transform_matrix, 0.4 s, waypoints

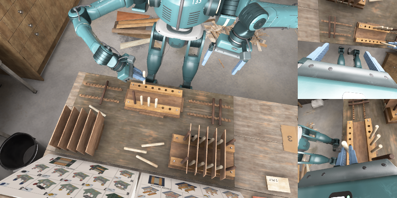R 443 -108 151, -16 68 -71, 97 22 -1, 11. L 412 195 287, 17 -13 -98, -4 -99 13, 110. Base. Camera 893 35 874, -43 -11 -90, -24 97 0
right matrix: -0.155 0.975 -0.162 0.443 0.695 0.224 0.683 -0.108 0.702 -0.007 -0.712 0.151; gripper: 0.011
left matrix: 0.984 -0.038 0.173 0.412 -0.015 -0.991 -0.131 0.195 0.177 0.126 -0.976 0.287; gripper: 0.110
base: 0.000 0.000 0.000

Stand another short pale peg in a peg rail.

right matrix: -0.141 0.977 -0.160 0.441 0.689 0.213 0.693 -0.099 0.711 -0.012 -0.703 0.130; gripper: 0.000
left matrix: 0.984 -0.038 0.173 0.412 -0.015 -0.991 -0.131 0.195 0.177 0.127 -0.976 0.287
